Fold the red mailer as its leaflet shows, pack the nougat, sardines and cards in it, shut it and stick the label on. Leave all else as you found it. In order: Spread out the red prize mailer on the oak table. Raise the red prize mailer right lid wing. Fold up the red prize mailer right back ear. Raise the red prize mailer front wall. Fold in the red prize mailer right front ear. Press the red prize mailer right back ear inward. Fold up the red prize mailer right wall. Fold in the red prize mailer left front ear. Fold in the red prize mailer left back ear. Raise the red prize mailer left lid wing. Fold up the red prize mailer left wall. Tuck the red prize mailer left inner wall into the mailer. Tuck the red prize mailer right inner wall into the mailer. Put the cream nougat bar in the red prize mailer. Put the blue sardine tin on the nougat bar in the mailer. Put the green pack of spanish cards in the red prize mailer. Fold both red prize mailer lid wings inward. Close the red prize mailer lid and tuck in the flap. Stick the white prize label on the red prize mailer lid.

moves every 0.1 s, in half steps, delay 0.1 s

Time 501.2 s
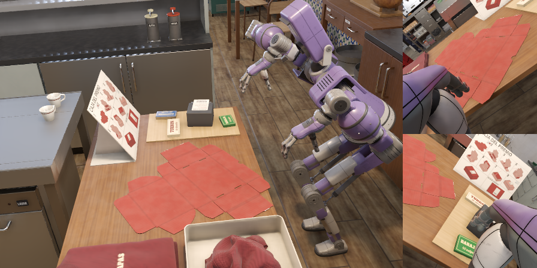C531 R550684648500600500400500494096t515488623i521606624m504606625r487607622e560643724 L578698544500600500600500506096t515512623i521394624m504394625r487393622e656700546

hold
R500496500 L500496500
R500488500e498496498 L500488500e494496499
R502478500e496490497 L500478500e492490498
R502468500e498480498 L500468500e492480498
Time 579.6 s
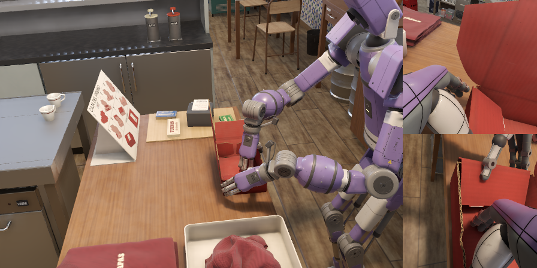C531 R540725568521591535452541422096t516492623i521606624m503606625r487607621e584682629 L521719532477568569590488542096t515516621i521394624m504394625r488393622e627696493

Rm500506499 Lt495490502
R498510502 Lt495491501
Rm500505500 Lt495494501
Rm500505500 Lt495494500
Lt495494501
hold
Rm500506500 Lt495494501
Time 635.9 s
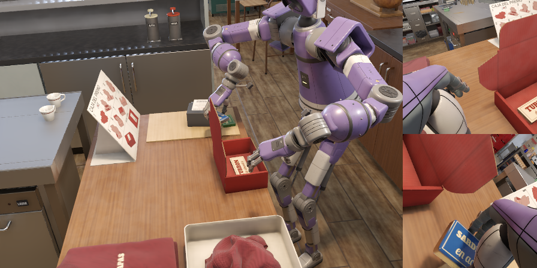C531 R510706626487598516420499439052t515513624i521580625m504580625r488580621e506646698 L544681506501591542600500499096t515512623i521394624m504394626r487393622e630642520

R558500404503532499500e500534337
R550502398500532500500e518534346
R537500393500532500500e526508352
R527500391500530500500e534486358
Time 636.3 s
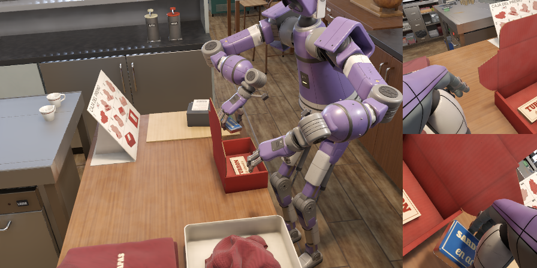C531 R522707605492598519408500461052t514513624i521580625m504580625r488580621e508652665 L544681506501591542600500499096t515512623i521394624m504394626r487393622e630642520

R516498385500528500500e543488372
R511500383500522500500e554500386
R506506387500516500500e563514404
R503516399497512501500e563514417
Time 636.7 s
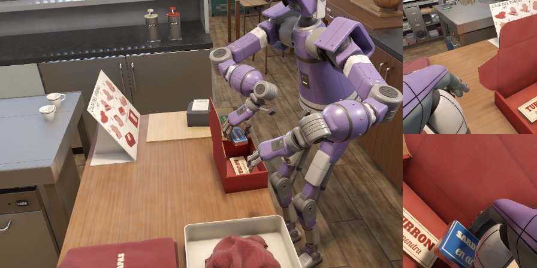C531 R525707582496598521402501479052t514513624i521580625m504580625r488580621e519651641 L544681505501591542600500499096t515512623i521394624m504394626r487393622e630642520

R500536422497508501500
R499560453
R497576479e540556491
R498580495e538566505
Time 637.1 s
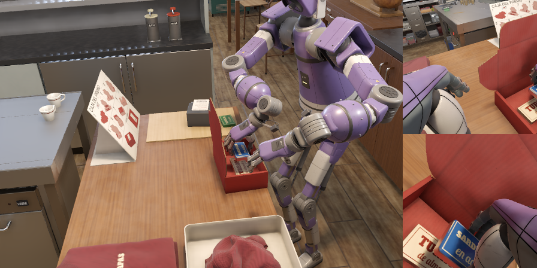C531 R526715567497598521401500484052t514513624i521580625m504580625r488580621e529657632 L544681505501591542600500499096t515512623i521394624m504394626r487393622e630642520

R499564502t501528495e529556510
R499538502499500502500t501517498i500491499m500495499r500498500e517534506
R499518502t500503500i500498500m500499500r500499500
Rt500499500i500501500m500501500r500501500
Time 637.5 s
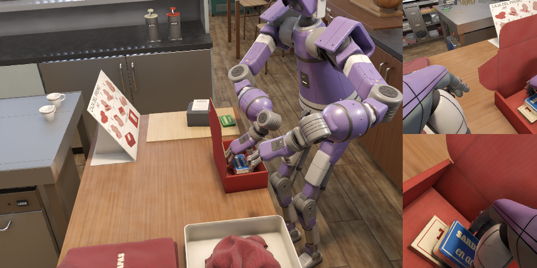C531 R526727567497598521401500485053t515512625i521580625m504580625r488581621e534665633 L544681506501591542600500499096t515512623i521394624m504394626r487393622e630642520

Rt500499500i500502500m500502500r500502500
Rt500499500i500502500m500502500r500503500
R500502500t500498500i500503500m500503500r500503500
Rt500493500i500507500m500507500r500507500
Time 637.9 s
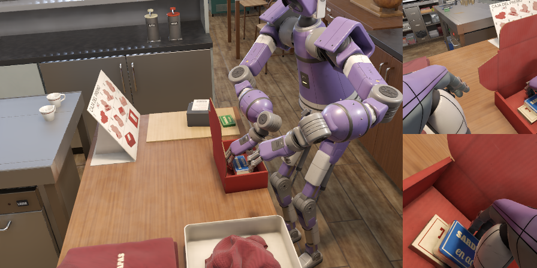C531 R525727567497598521401500485058t515510625i521582625m504583625r488583621e534665633 L544681506500591542600500499096t515512623i521394624m504394626r487393622e630642520

Rt500492500i500509500m500508500r500508500
Rr500507500
Ri500503500m500503500
hold
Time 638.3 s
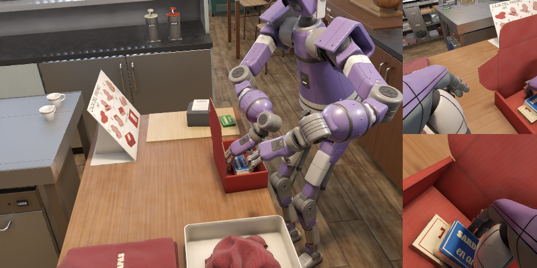C531 R526727567497598521401500485074t515502625i521591625m504591625r488592622e534665633 L544681506500591542600500499096t515512623i521394624m504394626r487393622e630642520

hold
R500452500
R500408504t500501500
R497402528494500499500
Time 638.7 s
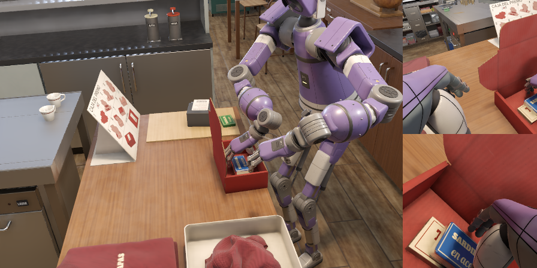C531 R525718567496598520401499485075t515502625i521592625m504591625r488592621e531662634 L544681506500591542600500499096t515512623i521394624m504394626r487393622e630642520

R499432557490500497500e438476554
R495456587486498497500e421466579
R491474605486498497500e422468600
R480488613488496496500e434480612
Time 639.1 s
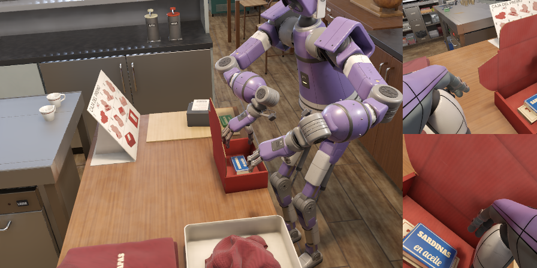C531 R524707583497599510401499483074t515502625i521592625m504591625r488592621e516657650 L544681506500591542600500499096t515512623i521394624m504394626r487393622e630642520

R469494608493496496500t500499500m500501500e443470610
R457498606497496496500e451464612
R449500604501496498500i500501500r500501500e465468616
R447502599503494499500e479478619
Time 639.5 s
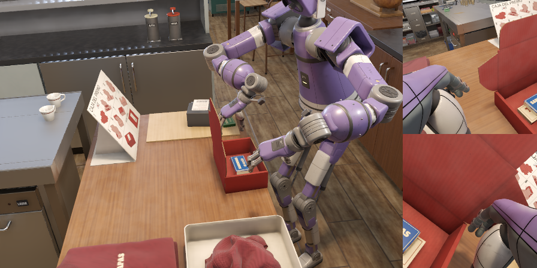C531 R516707605499600507402500480075t515501625i521592625m504592625r488592622e506651673 L544681506500591542600500499096t515512623i521394624m504394626r487393622e630642520

R447500599500494500500m500501500r500501500e489476622
R446502600500496500500e499474624
R447502599500496500500t500499500i500501500r500501500e511472623
R446502596500494500500e521470620
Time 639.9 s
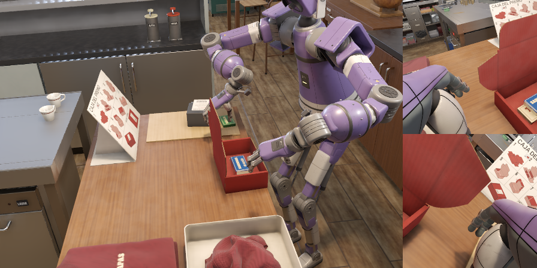C531 R505707626498600506403500476076t515501625i521593625m504593625r488593622e506645699 L544681506500591542600500499096t515512623i521394624m504394626r487393622e630642520

R447502599502494501500m500501500e532470621
R446502600502494501500e543470617
R446500600500496500500t500499500i500501500r500501500e551468610
R446502600500496500500
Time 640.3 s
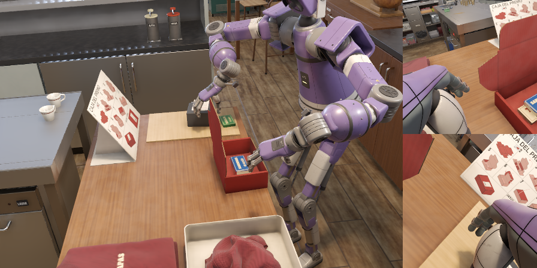C531 R494707647498600507404500472078t515500625i521593626m504593625r488594622e514639724 L544681506500591542600500499096t515512623i521394624m504394626r487393622e630642520

R446502596500494500500m500501500
R445500598500494500500
R446502600500496500500i500501500r500501500
R447502599500496500500
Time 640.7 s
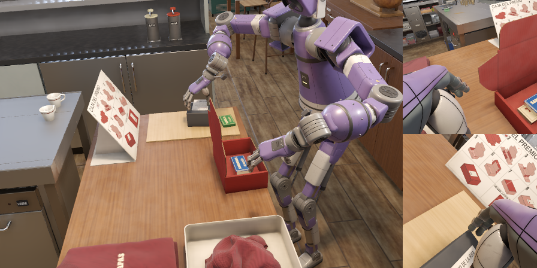C531 R482707667498600507405500468080t514499625i521594626m504594625r487595622e527634741 L544681506500591542600500499096t515512623i521394624m504394626r487393622e630642520

R447502599500494500500t501499500m500501500
R447502599500494500500
R448502597500494500500i500501500r500501500
R445502598t500499500
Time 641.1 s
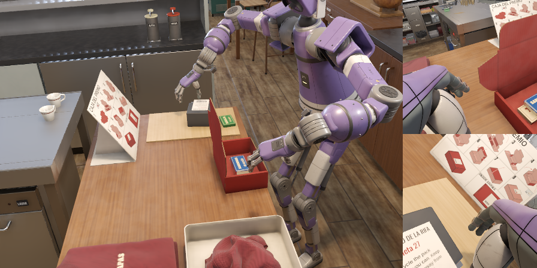C531 R471708688498600506407500464081t515499625i521595626m504595625r487595622e538631749 L544681506500591542600500499096t515512623i521394624m504394626r487393622e630642520

R449500591500496500500
R470500557
R489500522501498503500
R499500502
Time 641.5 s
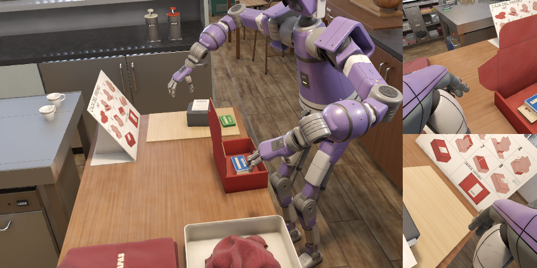C531 R464708701497600506407500462082t515498624i521596626m504595625r487596622e541629751 L544681506500591542600500499096t515512623i521394624m504394626r487393622e630642520

hold
hold
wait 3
R501500498
hold
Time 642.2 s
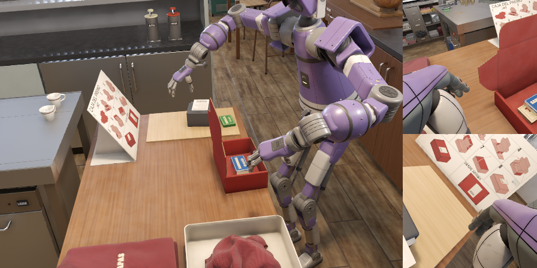C531 R464708701497600506407499462082t515498624i521596626m504595625r487596622e541630751 L544681506500591542600500499096t515512623i521394624m504394626r487393622e630642520

hold
hold
B500501500
B499504499
B498508497
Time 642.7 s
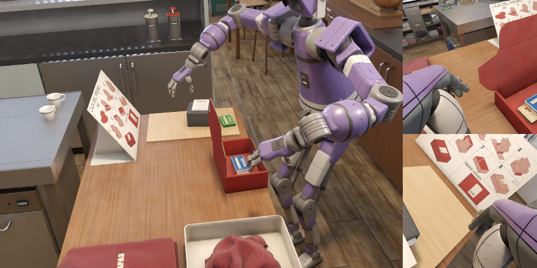C531 R464708700497600506407500462082t515498624i521596626m504595625r487596622e541630751 L544681505501591542600500499096t515512623i521394624m504394626r487393622e631642520

R503500499 B497512495
B496516494
B496521493
B495524492
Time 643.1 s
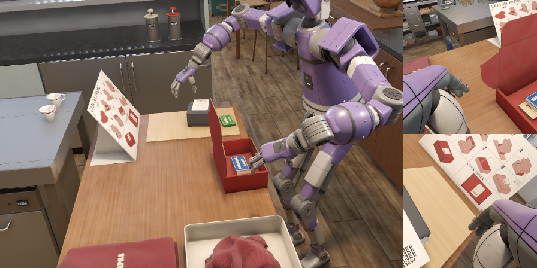C531 R470708698497600506407499464082t515498624i521596626m504595625r487596622e547630747 L546681501501591542600500497096t515512623i521394624m504394626r487393622e633642514

B494528490
B493530489
B493533488
B492535488
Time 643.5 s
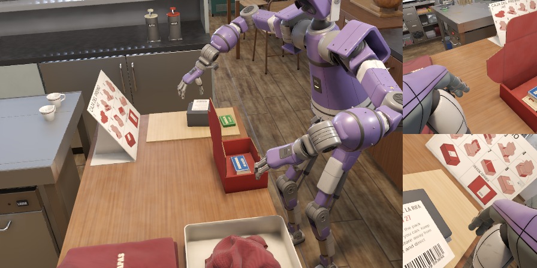C531 R479708692497600507406499467082t515498624i521596626m504595625r487596622e558630739 L549681493503591542600500494096t515512623i521394624m504394626r487393622e636642504

B492537487
B492539486
B492539486
B492540486
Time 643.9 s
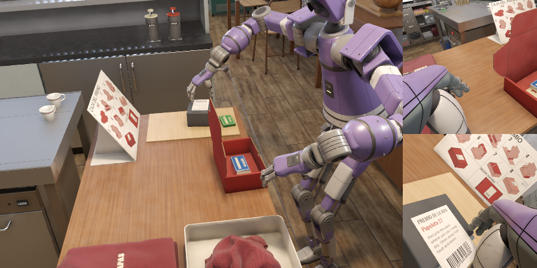C531 R491708684497600507404499470082t515498624i521596626m504595625r487596622e572630727 L553681483504591542600500490096t515512623i521394624m504394626r487393622e641642490

B492539486
B492538486
B492537487
B492536487
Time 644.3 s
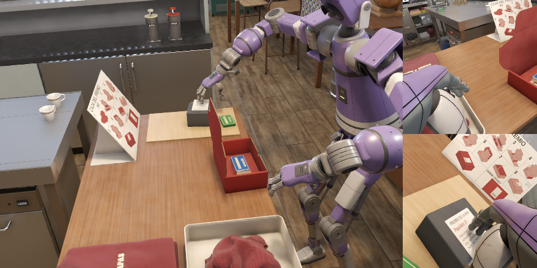C531 R503708675498600507403499474082t515498624i521596626m504595625r487596622e586630715 L557681472506591542599500486096t515512623i521394624m504394626r487393622e645642475

B492534488
B493532488
B494530489
B494526491
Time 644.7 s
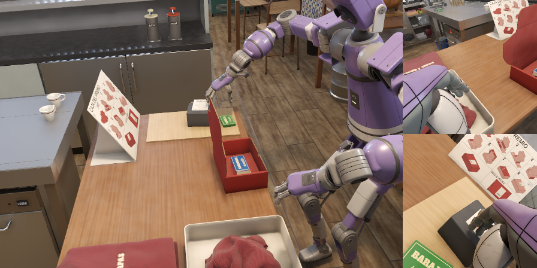C531 R513708668498600507403499478082t515498624i521596626m504595625r487596622e597630705 L559681463507591541598500483096t515512623i521394624m504394626r487393622e647642463

B495523492
R499500502 B496519493
B497515494
B497511496
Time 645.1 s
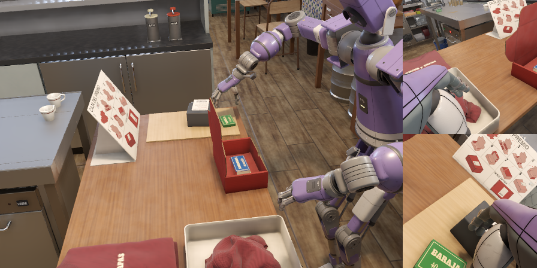C531 R519708663498600507402499480082t515498624i521596626m504595625r487596622e603630699 L561681457508591541598500481096t515512623i521394624m504394626r487393622e649642455

B498507498
hold
hold
hold
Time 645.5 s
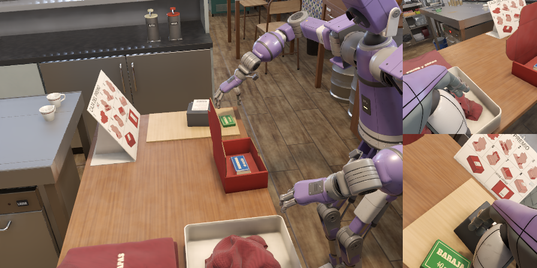C531 R520708662498600507402499480082t515498624i521596626m504595625r487596622e605630697 L561681456508591541598500480096t515512623i521394624m504394626r487393622e649642454

hold
hold
R502544499
R502586499
